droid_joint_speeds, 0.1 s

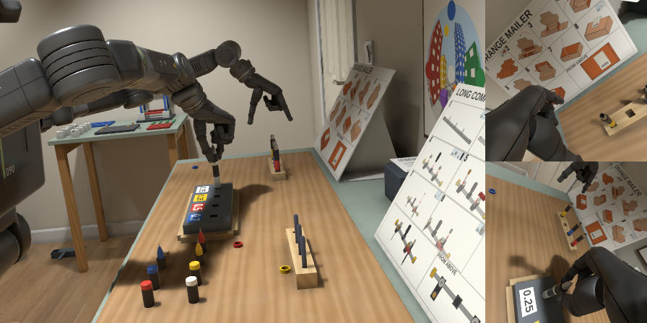R joints 116 13 -103 93 88 -50 37, 495 98 121, 0 -1 -100, 67 74 -1, 3, tips 14 34 124, 16 59 125, 7 44 67, -9 40 59, -21 40 53. L joints 97 53 -74 67 76 -70 13, 644 418 139, 0 0 -100, -100 0 0, 71, tips 16 12 123, 16 -104 124, 6 -44 74, -10 -40 66, -22 -39 60. Torso joints 232. Base. Camera 581 -996 371, -2 97 -24, 100 0 -10

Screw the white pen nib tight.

[0.15, -0.41, 0.02, 0.02, -0.57, -1.08, 2.19, 1.00, 0.000, 0.000, 0.000, 0.000, 0.000, 0.000, 0.000, 0.001, -0.010, -0.009, 0.010, -0.011, 0.000, 0.000, 0.000, 0.04, 0.00, 0.01, 0.00, 0.00, -0.03, 0.00, 0.26, 0.000, 0.000, 0.000, 0.000, 0.000, 0.000, 0.000, 0.000, 0.000, 0.000, 0.000, 0.000, 0.000, 0.000, 0.000, -0.014, 0.000, 0.000, 0.00]
